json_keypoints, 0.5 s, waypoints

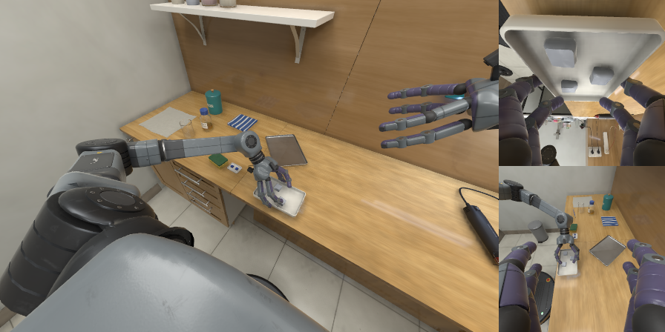R 615 -61 445, 2 85 -53, 100 -3 0, 151, tips 22 -87 176, 22 87 176, -22 87 176, -22 -87 176. L 517 140 63, 1 -64 -77, 100 1 0, 125, tips 22 72 175, 22 -72 175, -22 -43 176, -22 43 176. Camera 116 42 674, 56 36 -75, 54 -84 0
{"right": {"points": [612.1, -162.8, 508.8, 529.4, -58.8, 445.0, 700.6, -63.8, 444.8], "thumb": [22.1, -87.4, 176.0], "index": [22.1, 87.2, 176.1], "middle": [-22.1, 87.2, 176.1], "ring": [-22.1, -87.2, 176.1]}, "left": {"points": [516.3, 216.8, 154.8, 589.4, 140.6, 62.7, 444.8, 139.0, 62.9], "thumb": [22.2, 71.7, 174.7], "index": [22.1, -72.1, 174.7], "middle": [-22.1, -43.1, 175.7], "ring": [-22.1, 43.1, 175.7]}}

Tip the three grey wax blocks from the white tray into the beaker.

{"right": {"points": [611.9, -162.6, 508.9, 529.2, -58.6, 445.1, 700.4, -63.6, 445.0]}, "left": {"points": [525.9, 221.4, 179.9, 595.1, 140.8, 94.3, 466.2, 146.8, 82.6], "thumb": [22.2, 61.7, 175.7], "index": [22.1, -56.1, 175.6], "middle": [-22.1, -53.2, 175.7], "ring": [-22.1, 53.2, 175.8]}}
